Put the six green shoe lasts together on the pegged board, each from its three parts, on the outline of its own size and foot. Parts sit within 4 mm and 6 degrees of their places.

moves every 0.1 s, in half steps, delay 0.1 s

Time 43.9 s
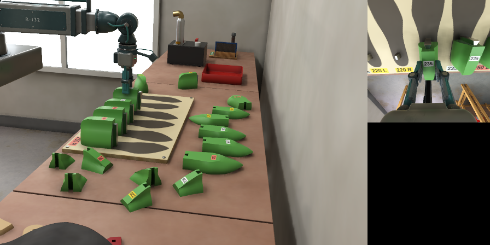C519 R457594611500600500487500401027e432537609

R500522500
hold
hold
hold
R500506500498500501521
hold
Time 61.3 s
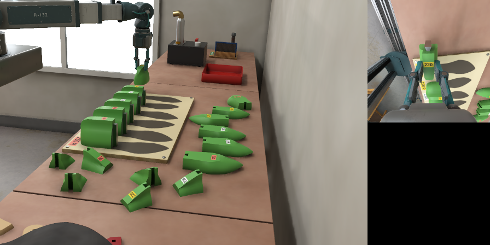C519 R462589684500600500597500476025e441532670

R501488477500548500500
R501490477498550501500
R501490477498550501500
R501492477500550500500
R501490477500550500500
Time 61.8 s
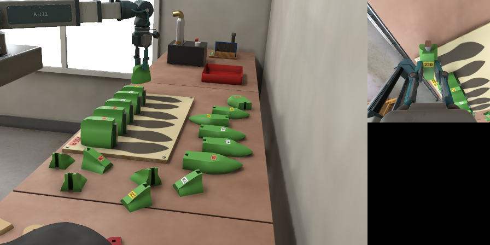C519 R462587679500600500583500443025e440531666

R501492477500550500500
R501492477500550500500
R500492475500550500500
R500492475500550500500
R500492475500550500500
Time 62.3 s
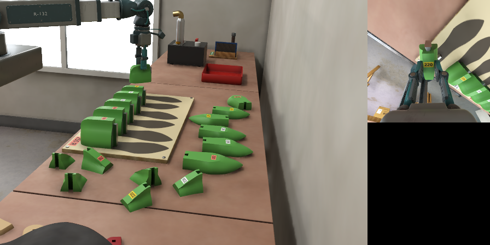C519 R462585673500600500554500416025e440529661

R501494477500550500500
R502496474500550500500
R502498474500550500500
R501500472500548500500
R501502472500548500500
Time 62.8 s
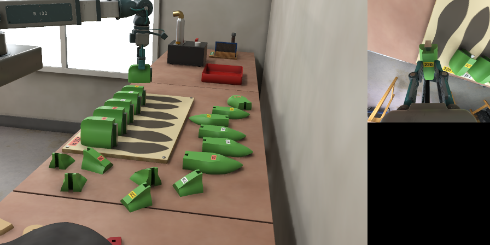C519 R462584669500600500524500403025e440529657

R501506472498546501500
R502510474498542501500
R500518479500532500500
R501524486500522500500
R501524493
